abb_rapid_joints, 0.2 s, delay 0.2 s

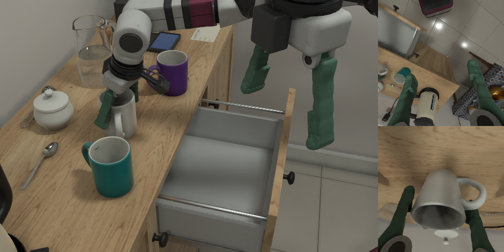R joints 60 45 10 -160 67 -150, 571 -508 864, 15 -26 -95, 86 51 0, 100. L joints 113 1 4 -156 109 -156, 524 -48 1146, 0 0 -100, 0 100 0, 100. Torso joints 738. Camera 796 225 1421, -38 -68 -63, -87 49 0
T_ROB_R: MoveAbsJ [60.1,45.2,10.4,-159.6,67.1,-149.9], vmax, fine, tool0;
T_ROB_R: g_MoveTo 100.0;
T_ROB_L: MoveAbsJ [112.7,1.1,3.6,-156.0,109.0,-155.6], vmax, fine, tool0;
T_ROB_L: g_MoveTo 100.0;
Set_torso [737.9];

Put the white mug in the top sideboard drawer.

T_ROB_R: MoveAbsJ [61.5,44.9,6.9,-160.0,64.8,-150.8], vmax, fine, tool0;
T_ROB_R: g_MoveTo 70.0;
T_ROB_L: MoveAbsJ [111.5,1.2,6.0,-156.0,110.2,-155.0], vmax, fine, tool0;
